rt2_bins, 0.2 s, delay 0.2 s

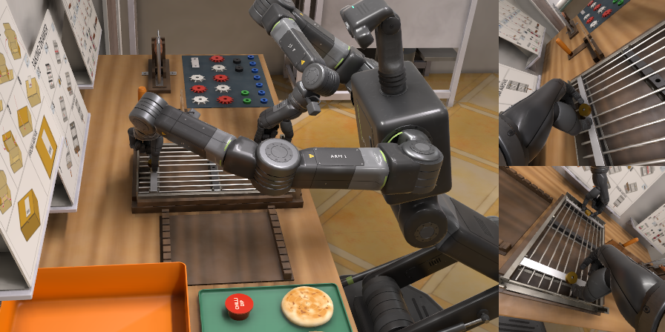R 373 -6 902, 0 0 -100, 99 -15 0, 22, tips 15 21 124, 15 72 125, 7 43 74, -10 40 65, -21 39 59. L 671 6 882, 0 -1 -100, -13 99 -1, 21, tips 16 -22 124, 15 -72 125, 7 -44 74, -10 -41 66, -21 -39 59. Base. Camera 639 1454 1803, -12 -83 -54, -99 11 5

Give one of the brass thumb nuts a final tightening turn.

0 139 91 135 128 128 157 197 128 128 128 128 128 128 128 128 128 128 128 128 128 128 128 128 127 128 128 128 190 200 128 128 128 128 128 128 128 128 128 128 128 128 128 128 128 128 128 128
